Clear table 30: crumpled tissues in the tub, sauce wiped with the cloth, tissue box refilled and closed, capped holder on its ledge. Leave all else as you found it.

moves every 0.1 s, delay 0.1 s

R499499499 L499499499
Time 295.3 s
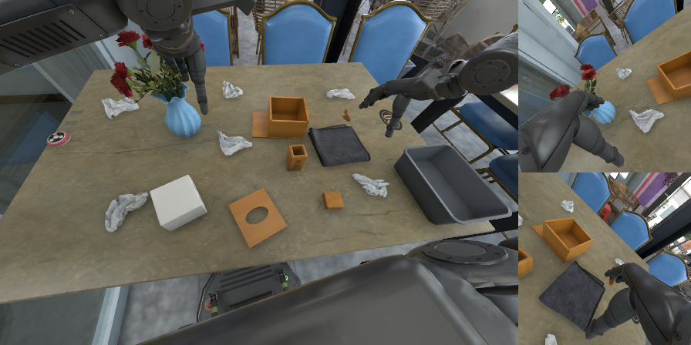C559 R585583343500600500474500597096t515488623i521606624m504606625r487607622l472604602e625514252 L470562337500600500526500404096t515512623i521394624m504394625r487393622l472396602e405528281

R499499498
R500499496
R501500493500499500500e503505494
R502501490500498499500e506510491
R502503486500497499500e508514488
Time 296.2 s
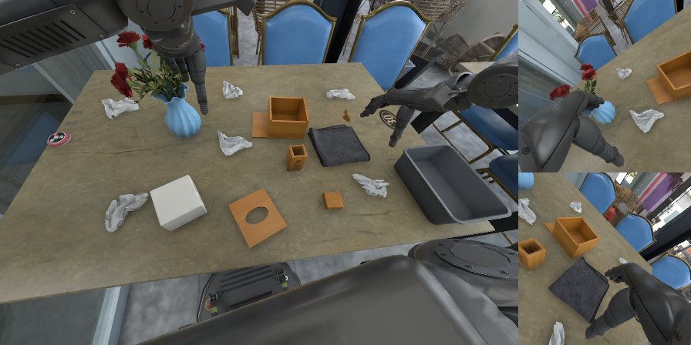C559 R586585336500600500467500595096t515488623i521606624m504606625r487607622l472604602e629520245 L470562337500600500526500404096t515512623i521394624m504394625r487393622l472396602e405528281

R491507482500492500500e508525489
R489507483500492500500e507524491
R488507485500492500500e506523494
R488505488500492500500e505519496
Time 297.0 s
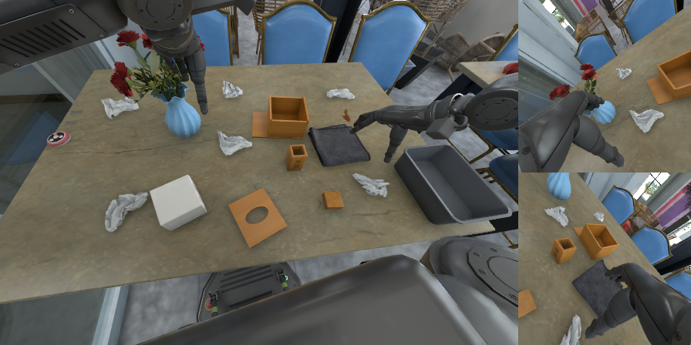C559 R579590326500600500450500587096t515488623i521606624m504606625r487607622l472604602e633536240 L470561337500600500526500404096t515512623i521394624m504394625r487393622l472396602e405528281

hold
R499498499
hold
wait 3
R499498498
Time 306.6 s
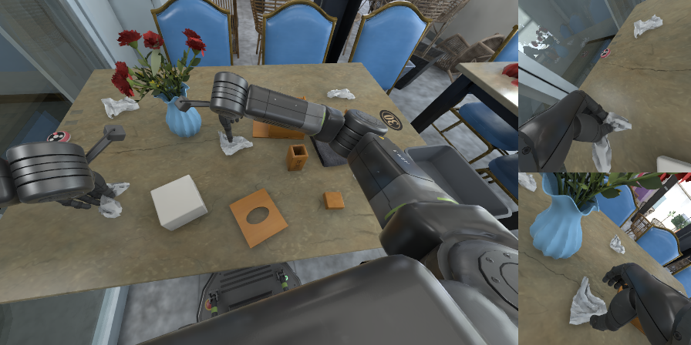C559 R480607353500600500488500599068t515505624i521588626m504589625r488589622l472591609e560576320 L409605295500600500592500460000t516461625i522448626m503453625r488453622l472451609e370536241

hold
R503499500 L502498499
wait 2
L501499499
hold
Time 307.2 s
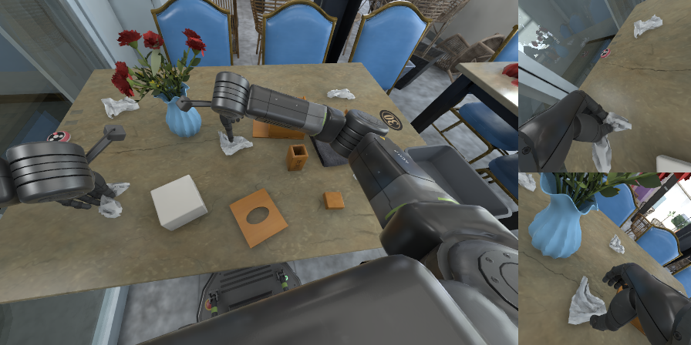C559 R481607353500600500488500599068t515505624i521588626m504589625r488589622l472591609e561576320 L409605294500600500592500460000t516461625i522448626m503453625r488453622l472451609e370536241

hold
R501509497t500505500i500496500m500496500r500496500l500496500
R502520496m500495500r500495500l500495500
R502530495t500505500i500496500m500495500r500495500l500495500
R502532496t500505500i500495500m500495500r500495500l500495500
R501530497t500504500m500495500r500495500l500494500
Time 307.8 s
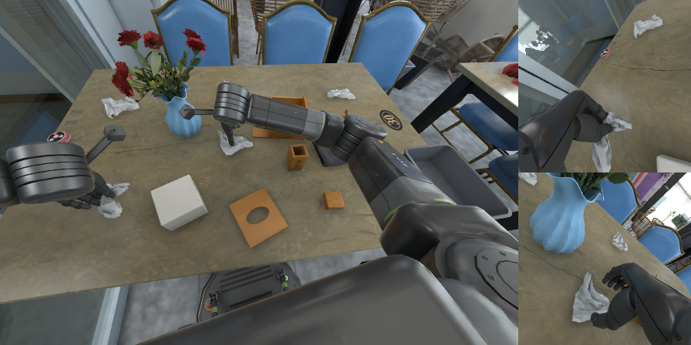C559 R481613352500600500488500599060t515510624i521585626m504584625r488585622l472585609e562580318 L409605294500600500592500460000t516461625i522448626m503453625r488453622l472451609e370536241

R501523498t500504500i500495500m500495500r500495500l500495500e502508496
R501513499t500504500i500495500m500495500r500495500l500495500
Rt500504500i500495500m500495500r500495500l500494500
Rt500504500i500495500m500495500r500495500
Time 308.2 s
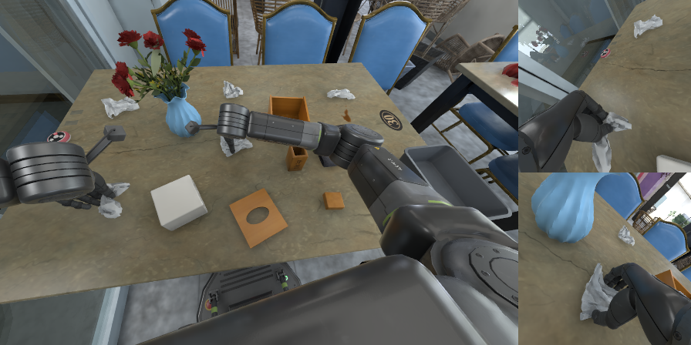C559 R481623352500600500488500599049t515515624i521579626m504578625r488578622l472579609e563584317 L409605295500600500592500460000t516461625i522448626m503453625r488453622l472451609e370536241

Rt500504500i500495500m500495500r500495500l500495500
Rt500504500i500494500m500495500r500495500l500495500
Rt500504500i500494500m500495500r500495500l500495500
Rt500505500i500494500m500495500r500495500l500495500
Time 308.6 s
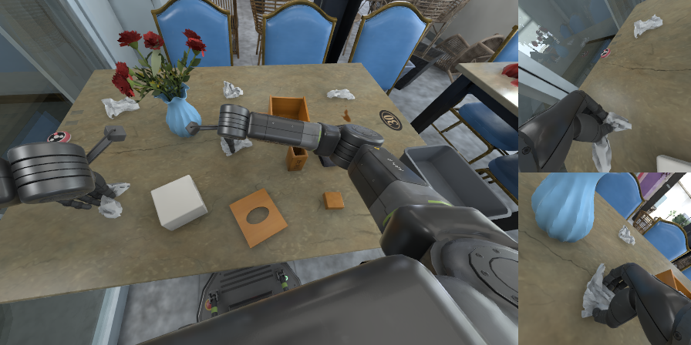C559 R481623352500600500488500599039t515518624i521572626m504572625r488572622l472572609e563584317 L409605295500600500592500460000t516461625i522448626m503453625r488453622l472451609e370536241

Rt500505500i500494500m500495500r500495500l500495500
Rt500505500i500494500m500495500r500495500l500495500
Rt500505500i500494500m500495500r500495500l500495500
Rt500505500i500494500m500495500r500495500l500495500
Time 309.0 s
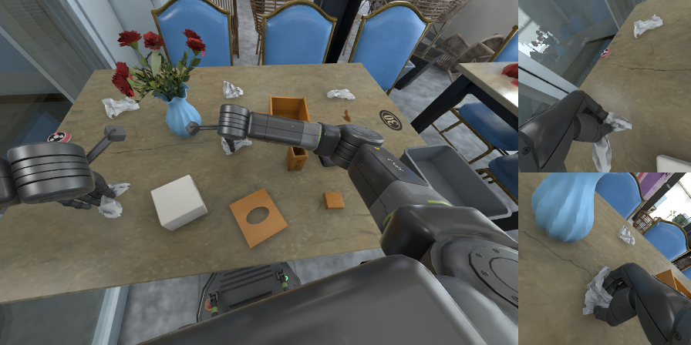C559 R481623352500600500488500599028t515522624i521565626m504566625r488566622l472566609e563584317 L409605295500600500592500460000t516461625i522448626m503453625r488453622l472451609e370536241

Rt500505500i500494500m500495500r500495500l500495500
Rt500506500i500493500m500495500r500495500l500495500
Rt500506500i500493500m500495500r500495500l500495500
Rt500506500i500493500m500494500r500495500l501495500
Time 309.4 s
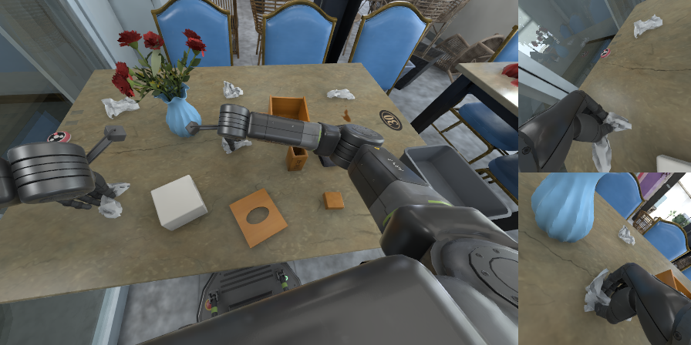C559 R481623352500600500488500599016t515527625i521558626m504560626r488560622l472559609e563584317 L409605295500600500592500460000t516461625i522448626m503453625r488453622l472451609e370536241

Rt500506500i500493499m500494500r500495500l501495500
Rt500506500i500492498m500494500r500494500l500495500
Rt500506500m500494500r500494500l500495500
Rt500506500m500494500r500494500l500496500
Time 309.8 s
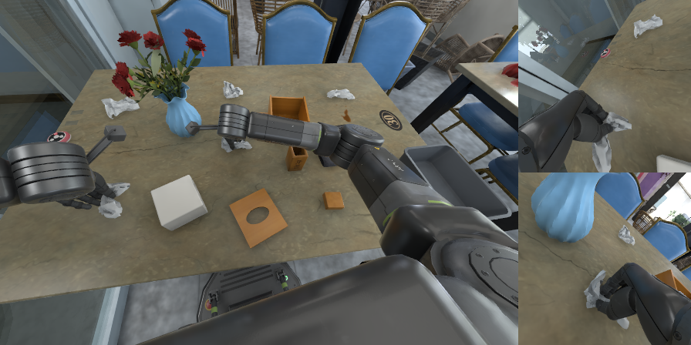C559 R481623352500600500488500599002t515534625i521550625m504552626r488553622l472553609e563584317 L409605295500600500592500460000t516461625i522448626m503453625r488453622l472451609e370536241

Rt500508499
Rt501511497i499495498m500497498
Rt503525490i498487494m501493495
Rt505537482i497480490m501489493
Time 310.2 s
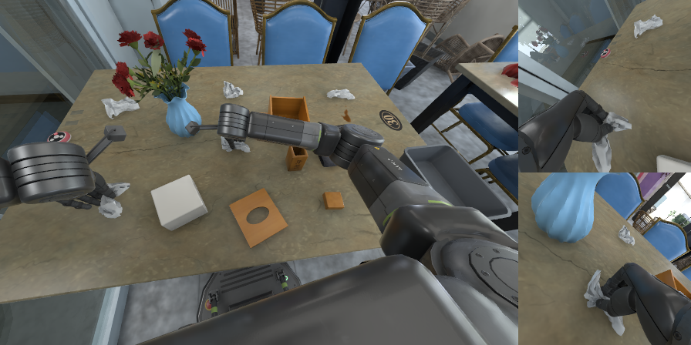C559 R481623352500600500488500599000t514536626i521549625m504549627r488548622l472549609e563584317 L409605295500600500592500460000t516461625i522448626m503453625r488453622l472451609e370536241

R501494500t506539480i498478489m501488494 L501493499
R501482500 L501484499
R501465500500501500500 L501472500
R501451499t505538480 L501462499e502484492
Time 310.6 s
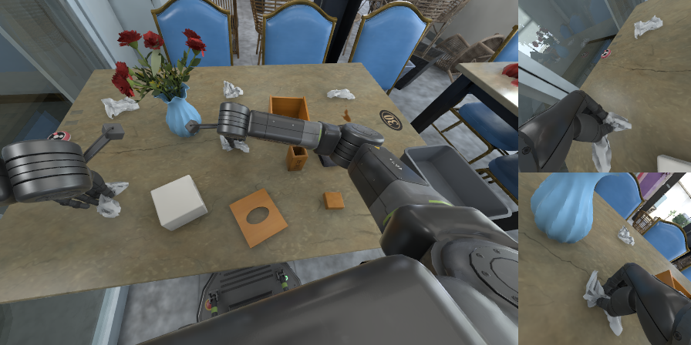C559 R481621352500600500488500599000t515538625i522550626m504548626r488547622l472549609e563583317 L409603294500600500592500460000t516461625i522448626m503453625r488453622l472451609e370535240

R501443499 L501456499e502481491
R501441500 L502455499e503481492
R500446500 L502460500e503484494
R501459499 L501469500e503489496
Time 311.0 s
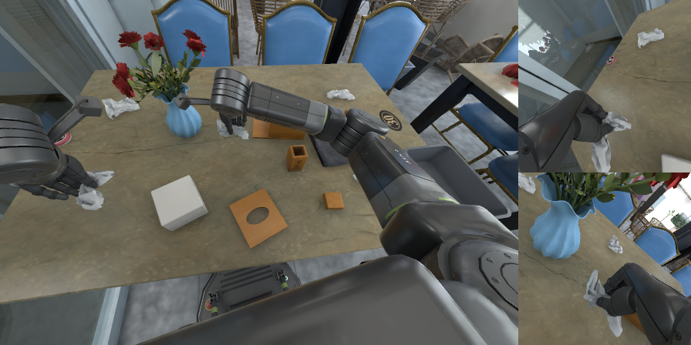C559 R481601352500600500489500599000t515538625i522550626m503547626r488547622l472549609e560574321 L409588295500600500592500460000t516461625i522448626m503453625r488453622l472451609e370529237

R501471500 L500478500e503491497
L501489499e501495498
R501495499 Le501498500
hold
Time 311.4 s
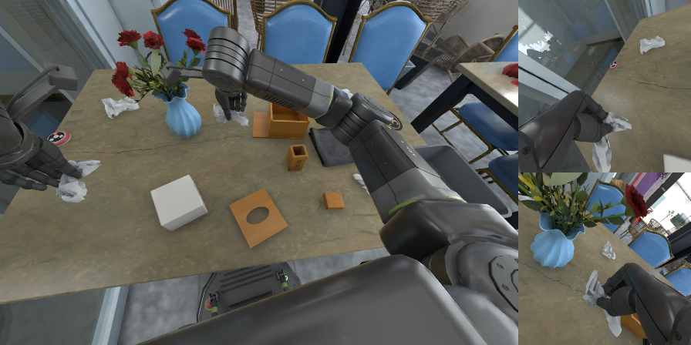C559 R481589352500600500489500599000t515538625i522550626m503547626r488547622l472549609e558568322 L409579294500600500592500460000t516461625i522448626m503453625r488453622l472451609e371525235

hold
hold
hold
B499498496
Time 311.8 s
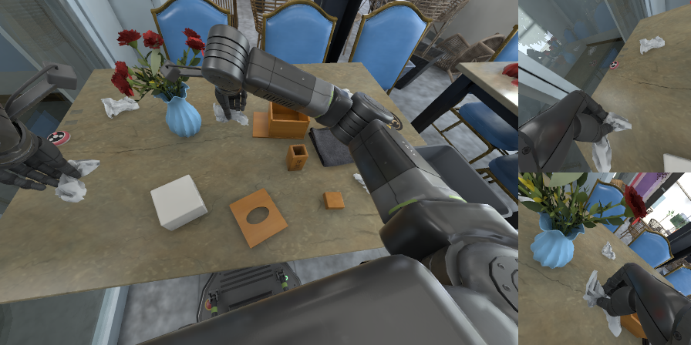C559 R481589352500600500489500599000t515538625i522550626m503547626r488547622l472549609e558568322 L409579294500600500592500460000t516461625i522448626m503453625r488453622l472451609e371525235

B497492488
B493484476
B490476464
B487468452
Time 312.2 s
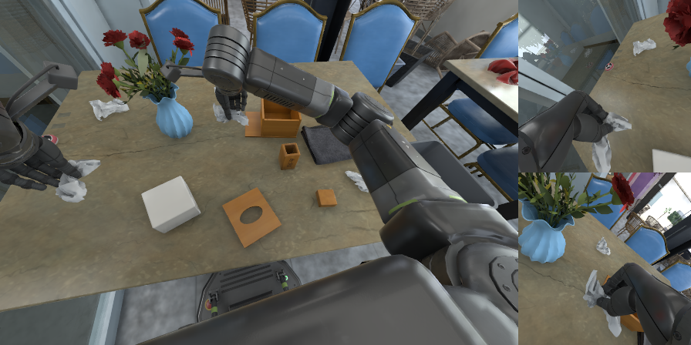C559 R482589352501600500489500599000t515538625i522550626m503547626r488547622l472549609e557568323 L410579294501600500592499460000t516461625i522448626m503453625r488453622l472451609e371525234

B484462443
B481458436
B478453429
B477450424
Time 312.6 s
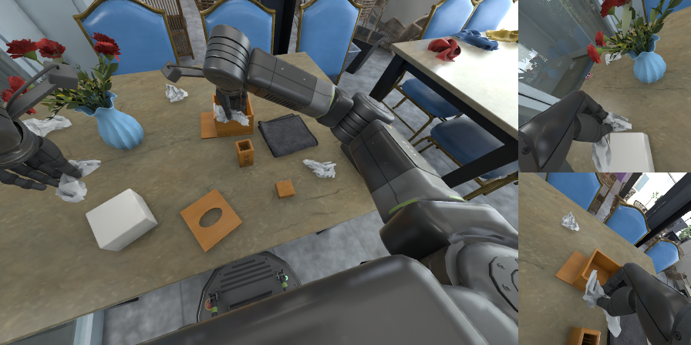C559 R482589351500600500489500599000t515538625i522550626m503547626r488547622l472549609e554568323 L410579294500600500592500460000t516460625i522448626m503453625r488453622l472451609e369524232

B476449421
B475448418
B475447418
B476449421
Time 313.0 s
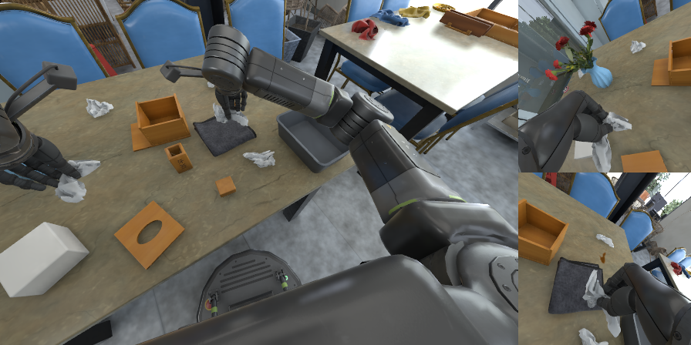C560 R481589351500600500489500599000t515538625i522550626m503547626r488547622l472549609e552568324 L409579294500600500592500460000t516460625i522448626m503453625r488453622l472451609e368525231

B477451425
B479455431
B482459438
B485465447
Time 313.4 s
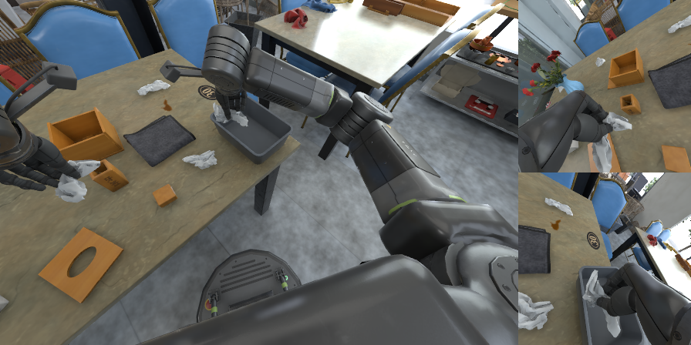C559 R481589352500600500489500599000t515538625i522550626m503547626r488547622l472549609e553568323 L409579294500600500592500460000t516460625i522447626m503453625r488453622l472451609e368525232

B488472457
B491479468
B494486479
B497494490
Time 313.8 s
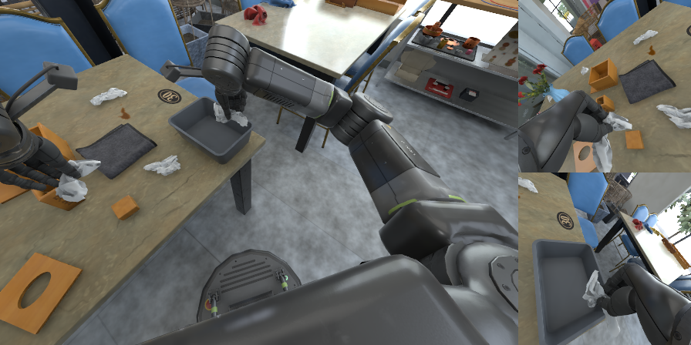C559 R481589352500600500489500599000t515538625i522550626m503547626r488547622l472549609e556568323 L409579294500600500592500460000t516460625i522447626m503453625r488453622l472451609e369525234

hold
hold
hold
hold
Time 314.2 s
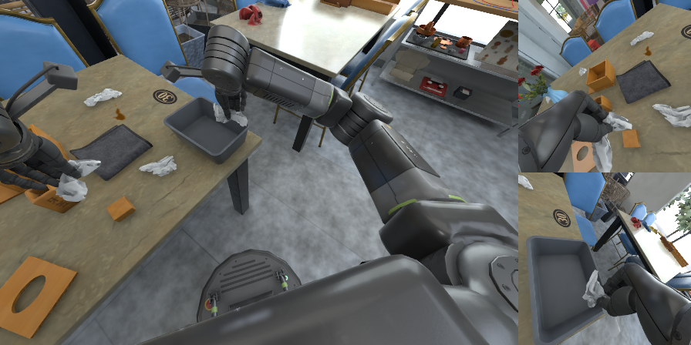C559 R481589352500600500489500599000t515538625i522550626m503547626r488547622l472549609e559568322 L409579294500600500592500460000t516460625i522447626m503453625r488453622l472451609e372525235

hold
hold
hold
hold
R494500500500496500500
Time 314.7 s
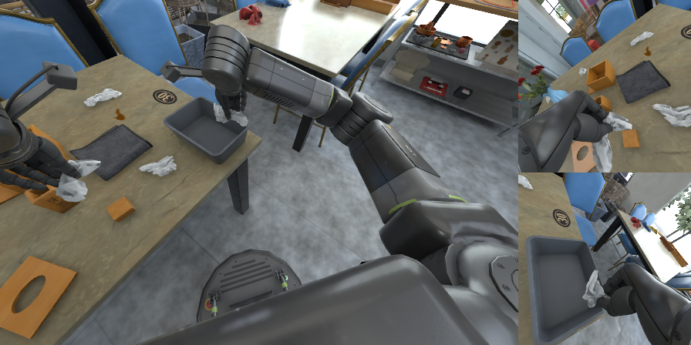C559 R481589352500600500489500599000t515538625i522550626m503547626r488547622l472549609e558568322 L409579294500600500592500460000t516460625i522447626m503453625r488453622l472451609e371525235

R488502500500493500500
R480506500500488500500
R476511500500486501500
R475521500500485501500
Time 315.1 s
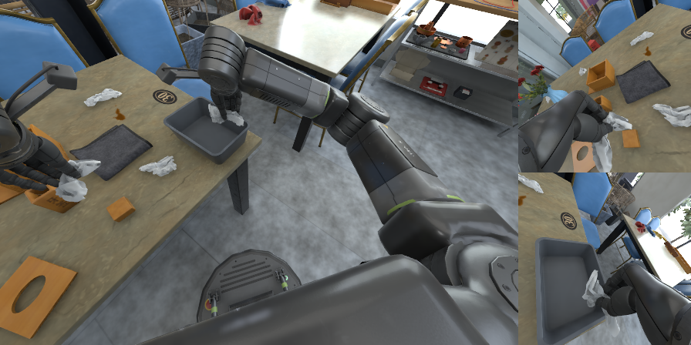C559 R477590352500600500481500598000t515538625i522550626m503547626r488547622l472549609e556568322 L409579294500600500592500460000t516460625i522447626m503453625r488453622l472451609e371525235

R477530500500486501500
R485536500501491500500
R492537500501495501500
R498533499
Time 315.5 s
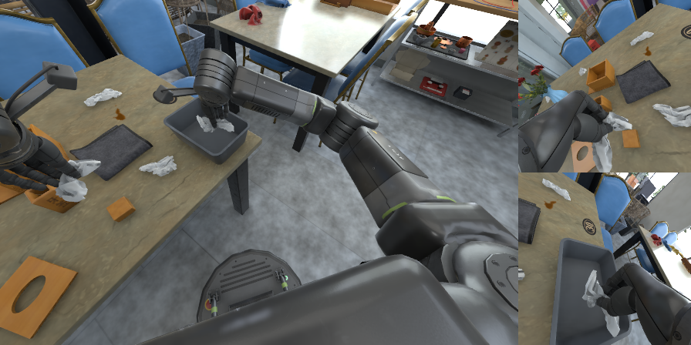C559 R468601353500600500464500593000t515538625i522550626m503547626r488547622l472549609e553573321 L409579294500600500592500460000t516460625i522447626m503453625r488453622l472451609e371525235

R501526499e504511497
R502514499500500500500
R501505500
hold
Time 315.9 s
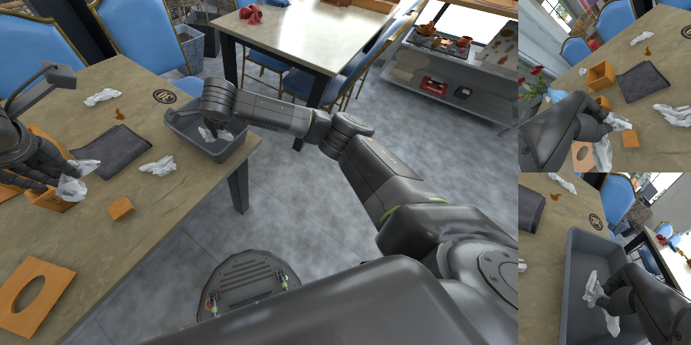C559 R467611352500600500462500593000t515538625i522550626m503547626r488547622l472549609e555578319 L409579294500600500592500460000t516460625i522447626m503453625r488453622l472451609e371525235

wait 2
Ri497478489m502490494
R501498499t503522490i498491496m501502498r499510502l497509502
R501497499t501492499i500519502m500526502r499523502l496526503
Rt500469500i500533500m499534501r498538500l501531501
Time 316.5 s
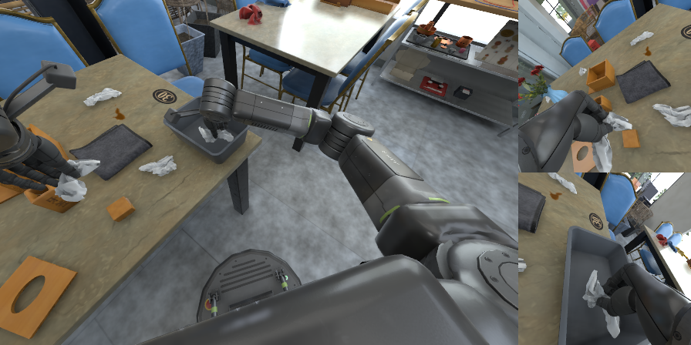C559 R467611352500600500462500593000t515539625i521551626m503548625r487549622l472551610e554578319 L409579294500600500592500460000t516460625i522447626m503453625r488453622l472451609e371525235

R501497499t501462501i500535499m501533500r500530499l502527498
R501495499t500472500i500521498m501518498r501517498l502515498 L502499501
R502485499t500489499i500509499m502509499r502507498l501511498 L509498509500501500500
R504475499t500498500r501503499 L516497520500502500500
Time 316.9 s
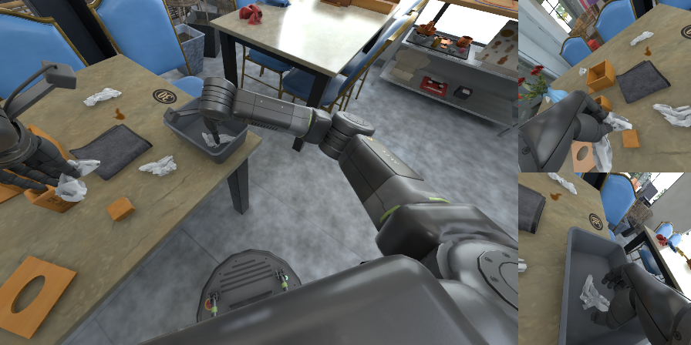C559 R467610352500600500462500593063t515507625i521586626m503585626r487586623l471585610e554577320 L409579294500600500592500460000t516460625i522447626m503453625r488453622l472451609e371525235

R512465499m500502500 L526497532500504500500
R524461497 L533497541500504500500
R540468494500499500500 L537498547500505500500e532486549
R552480491500498500500 L539498549500505500500e534490548
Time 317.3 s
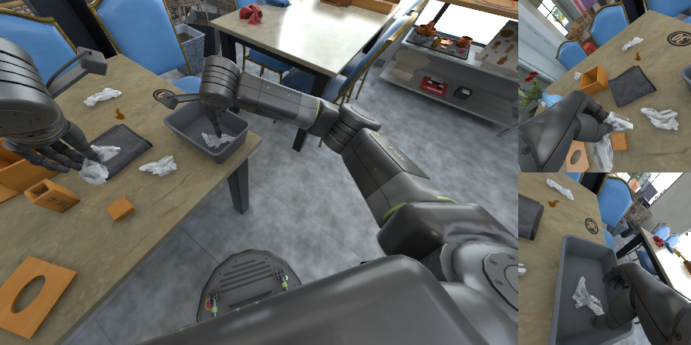C559 R471599352500600500462500593068t515505625i521588626m504588626r488589622l472589609e557573321 L417578305500600500590500457000t516460625i522447626m503453625r488453622l472451609e378521247

R559490490 L539500549501506500500e535495545
R560494489499498500500 L539503549501506500500e536502544
R559494489499498500500 L538506549501505500500e539502541
R559495489 L537508549501505500500
